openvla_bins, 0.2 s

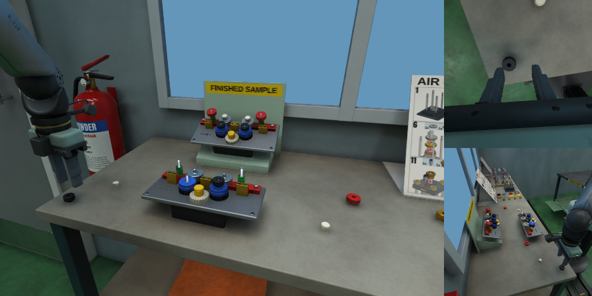R -350 71 564, 1 92 39, 91 14 -38, 39. Base. Camera 345, -1 -92 -39

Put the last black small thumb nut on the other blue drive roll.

119 129 130 128 114 122 90 128 128 128
